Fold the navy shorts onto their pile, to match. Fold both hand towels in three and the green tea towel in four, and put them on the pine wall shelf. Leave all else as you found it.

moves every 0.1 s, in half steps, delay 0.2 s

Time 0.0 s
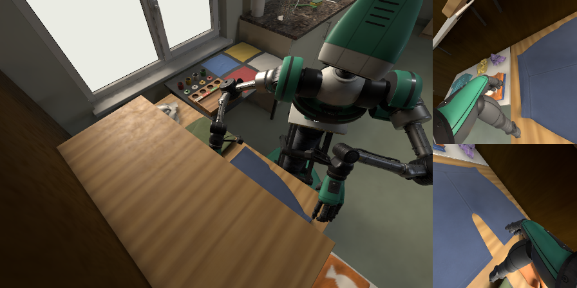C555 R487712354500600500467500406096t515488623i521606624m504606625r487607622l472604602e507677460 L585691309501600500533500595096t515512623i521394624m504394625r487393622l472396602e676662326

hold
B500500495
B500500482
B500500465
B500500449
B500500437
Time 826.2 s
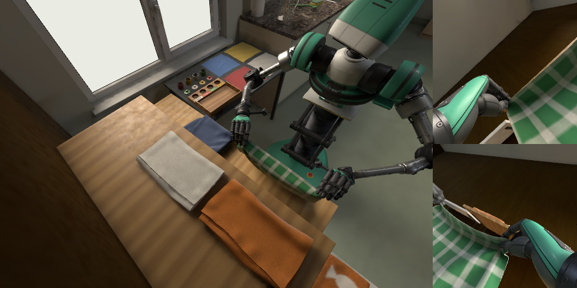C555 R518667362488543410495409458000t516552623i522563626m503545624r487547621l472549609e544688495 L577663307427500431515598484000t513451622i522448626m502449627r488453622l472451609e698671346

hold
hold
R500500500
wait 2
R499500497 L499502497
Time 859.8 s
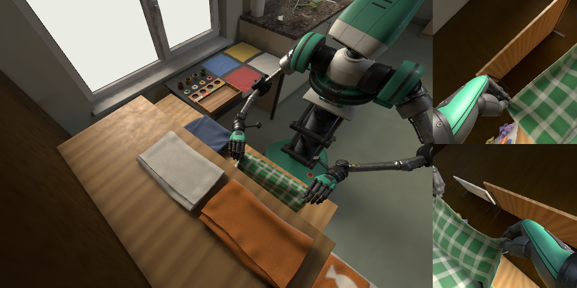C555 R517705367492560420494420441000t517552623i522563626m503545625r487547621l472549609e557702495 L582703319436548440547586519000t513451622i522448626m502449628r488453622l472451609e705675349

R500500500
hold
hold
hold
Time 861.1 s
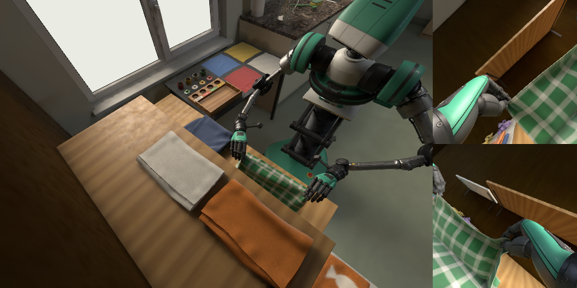C555 R519710370492561421494421439000t517552623i522563626m503545625r487547621l472549609e560703499 L585708323437549440548585520000t513451622i522448626m502449628r488453622l472451609e707676350

R511522515502500501500 L513520518503500499500
R511522515502500501500 L513520518503502499500
R511522515 L515524518
R511522515503500499500 L515522518501500498500
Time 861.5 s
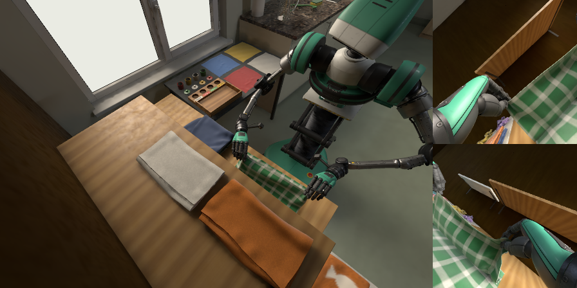C555 R522715373492562422494422438000t517552623i522563626m503545625r487547621l472549609e563705501 L588712326437551441549585521000t513451622i522448626m502449628r488453622l472451609e708676351

R511522515 L513522518
R510522514502500501500 L513522518501500498500
R512522513502500501500 L513522518501500498500
R512522513 L513522516501500498500
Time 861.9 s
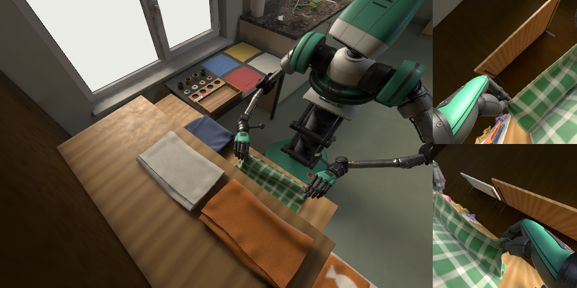C555 R524719376493563423493423437000t517552623i522563626m503545625r487547621l472549609e566706504 L590717330437552442550584521000t513451622i522448626m502449628r488453622l472451609e710678352

R511520515 L513522516
R508518514503500499500 L511520515501500498500
R507516511 L510518514
R506512507 L507514509
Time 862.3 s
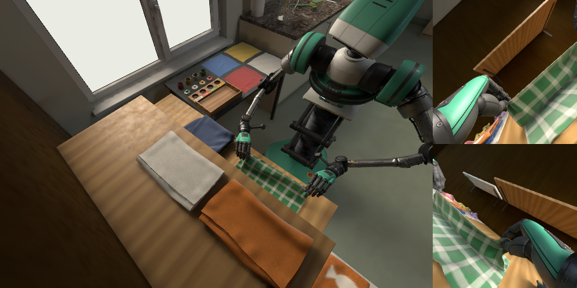C555 R526724379492564423494423436000t517552623i522563626m503545625r487547621l472549609e569707506 L593722334438553442551584522000t513451622i522448626m502449628r488453622l472451609e711679353

R505508504 L504510506
R503504503 L503504503502500501500
hold
hold
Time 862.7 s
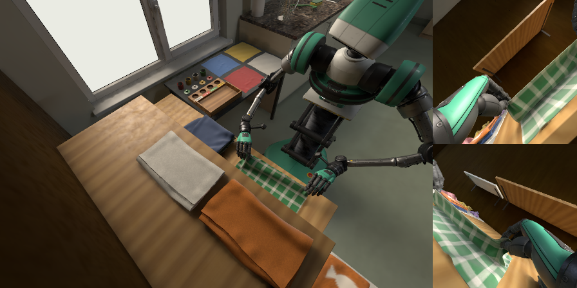C555 R527726380493565424493424436000t517552623i522563626m503545625r487547621l472549609e570708507 L594724335438553442551583522000t513451622i522448626m502449628r488453622l472451609e711680354

hold
L500500500
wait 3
R502502501 L501502503
R504504501 L503506503
R505508504 L504510506
R504510506 L506512507
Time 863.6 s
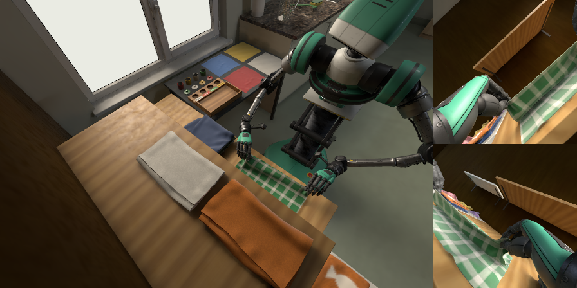C555 R528727381493565424493424436000t517552623i522563626m503545625r487547621l472549609e570708507 L595725336438553443551583522000t513451622i522448626m502449628r488453622l472451609e711680354

R506512507502500501500e514508503 L509516510501500498500
R506514507e514508503 L509518510
R508514507 L509516510
R506512507 L507514509
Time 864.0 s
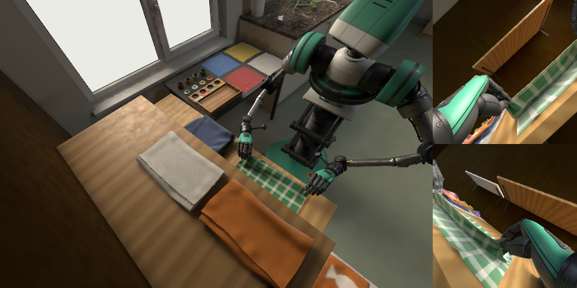C555 R529729382492565425493424435000t517552623i522563626m503545625r487547621l472549609e573709507 L596728338438554443551583523000t513451622i522448626m502449628r488453622l472451609e711681355

R504508506 L505512508
R503506503502500501500 L504508506
L502504501
hold
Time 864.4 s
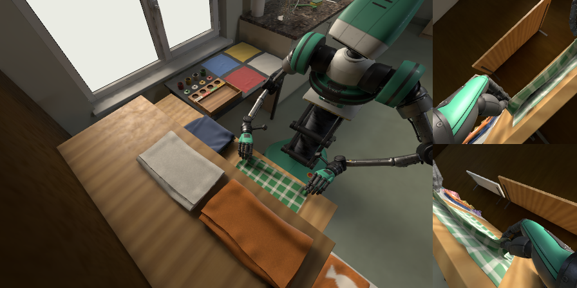C555 R530732383492566425494424435000t517552623i522563626m503545625r487547621l472549609e574710508 L598731339438554443551583523000t513451622i522448626m502449628r488453622l472451609e711682355

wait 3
Rt500511495i498488496m501499499r500502500l500501500 Lt504490495i498512495m502508495r500498500l500498500
Rt499496500i498495498m500509501r500509501l499509501 Lt503503500i499500499m501498497r499492500l498492501
Rt498478502i499503499m499519501r499521502l499516501 Lt502519503i500488500m501490498r499482500l499483501
Rt498473502i499506499m500518501r500520500l500518500 Lt502524503i500484500m501487498r500481500l500482500
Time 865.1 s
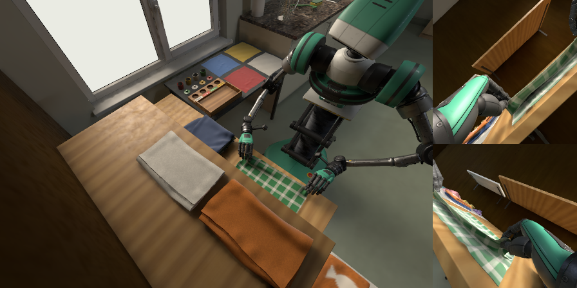C555 R530732383492566425494425434000t517553623i522563626m504546624r487549622l472551609e574710508 L598731339438554443551583523000t513451621i522448626m503448627r488451622l472448609e711682355

Rt497470501m501522501l501511499 Lt503527503i499482499m500488499l501489500
Rt499485500m501511500l501507499 Lt501513501i499491499m501489500r501492500l501493499
Rt500495500i500501500m500505500l501504500 Lt500504500i499497499m501494500l501496500
Rt500501500l500503500 Lt500499500i500501500
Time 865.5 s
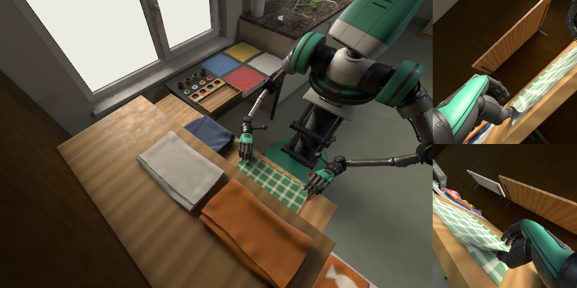C555 R530732383492566425494425434031t515524624i521569625m504569625r487569622l472568609e574710508 L598731339438554443551583523030t515477624i521430625m503433625r488432622l472432610e711682355

Rt500502500m500499500
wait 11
R500500504 L501498503
R503500510 L505498504
R505500515 L507498505
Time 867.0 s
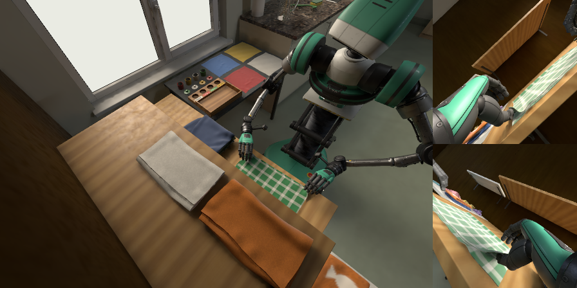C555 R530732384492566425494425434030t515525624i521569625m504569625r487569622l472571609e574710508 L598731339438554443551583523030t515476624i521431625m504431625r488430622l472428610e711682355

R506498517 L508500507
R508496520 L511498511
R508498524 L513498511
R507498526 L514498509e505492498
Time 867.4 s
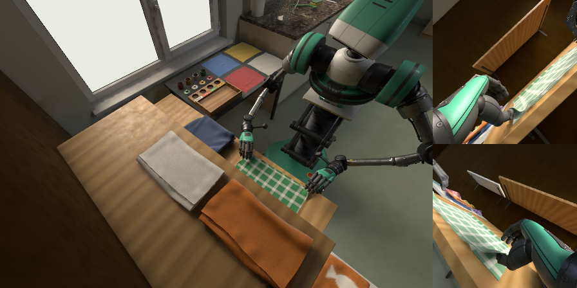C555 R531732387492566425494425434030t515525624i521569625m504569625r487569622l472571609e576709511 L599731340438554443551583523030t515476624i521431625m504431625r488430622l472428610e712682356

R507500526 L514500509
R508500524 L512498509
R508498524 L511498511
R509498527 L512498509
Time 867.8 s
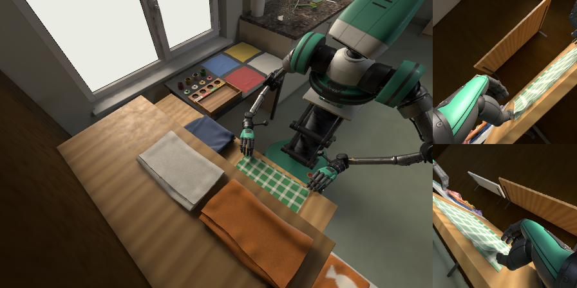C555 R533731392492566425494425435030t515525624i521569625m504569625r487569622l472571609e578709516 L602730342438554443551583523030t515476624i521431625m504431625r488430622l472428610e714680355

R510498525 L514500509
R506500524 L512500509
R506500519 L510498508
R505500515 L506498507
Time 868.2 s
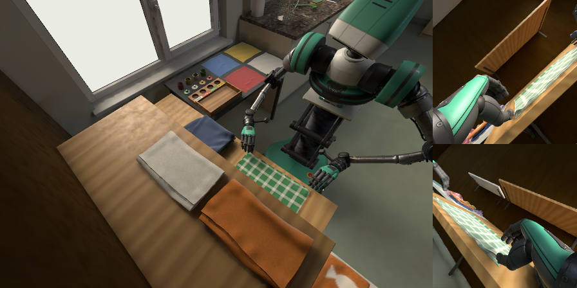C555 R534731397492566425494425435030t515525624i521569625m504569625r487569622l472571609e581708520 L604730344438554443551583523030t515476624i521431625m504431625r488430622l472428610e716679356

R505498510 L505498504
hold
L502500501
R500500500
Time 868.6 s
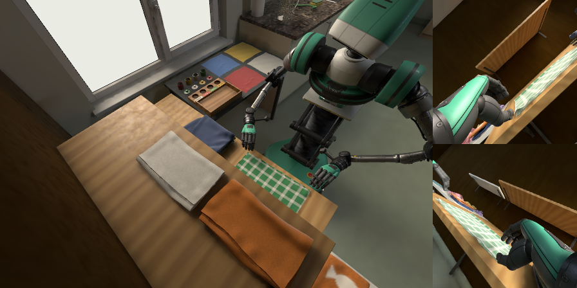C555 R535731400492566425493425435030t515525624i521569625m504569625r487569622l472571609e582707522 L605730345438554443551583523030t515476624i521431625m504431625r488430622l472428610e716679356

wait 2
R502496501501504498500 L500494500501500496500
R503490499503508497500 L498488499502502494500
R506484496507514494500 L497480497503504493500
R510476491507516492500 L496476494505506491500
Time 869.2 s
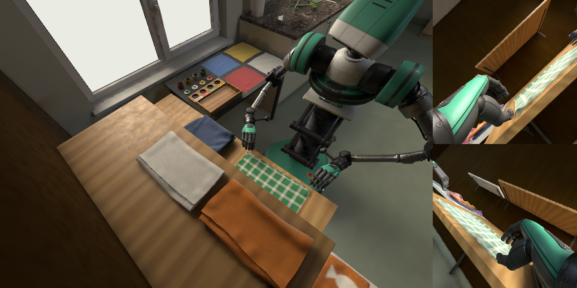C555 R535731400491567426491425434030t515525624i521569625m504569625r487569622l472571609e581706523 L605729345439556443553582523030t515476624i521431625m504431625r488430622l472428610e717678356

R515474489506518489500 L494474493506506489500
R515474489506518489500 L495476492506506489500
R510480497509522488500 L493476491506506489500
R502484501513526488500 L490476488507508488500
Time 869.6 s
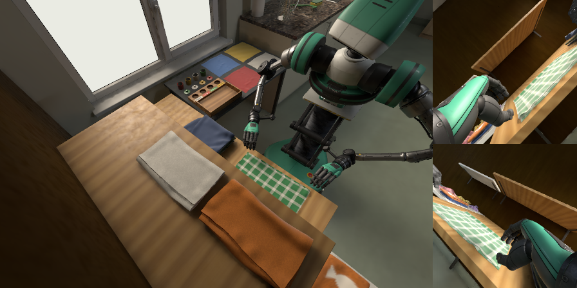C555 R537726398487571430478429432030t515525624i521569625m504569625r487569622l472571609e561690529 L604725344441562448559577524030t515476624i521431625m504431625r488430622l472428610e719673355

R507488498516528487500 L488476487507508486500
R511488493516528487500 L489480485507510486500
R512490492514528486500 L487486484507510486500
R511494489514526486500 L483490483507510486500
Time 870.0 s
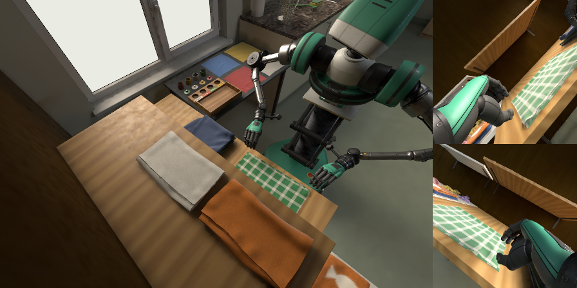C555 R538723397480578440459438433030t515525624i521569625m504569625r487569622l472571609e550679525 L602721342445570454568570524030t515476624i521431625m504431625r488430622l472428610e721668353

R511498487513526488500 L479494482508508484500
R510500485513528488500 L478496479509510482500
R511498481511528487500 L475498476509510482500
R510500480511528487500e505540446 L472498472511510483500
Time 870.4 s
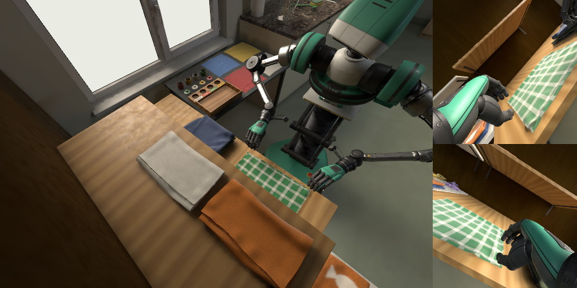C555 R540722395478585452441449437030t515525624i521569625m504569625r487569622l472571609e550685519 L598720338450578462577560523030t515476624i521431625m504431625r488430622l472428610e719665352

R508500478511526487500 L467498473510510485500
R507500477513528488500 L464498470508510484500
R509502476514528486500 L462500471509510482500
R508502473514528486500 L459500467509510482500
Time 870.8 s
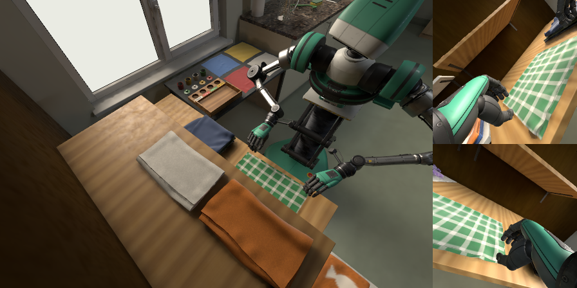C555 R542723391478590463426460447030t515525624i521569625m504569625r487569622l472571609e551693507 L592720333458586471585549521030t515476624i521431625m504431625r488430622l472428610e713663348

R508502473511526487500 L459500467511510483500e442460472
R509502471511526487500 L458500465511510483500
R509502471511528487500 L456500464509510482500
R509502471513528488500 L453502465509510482500
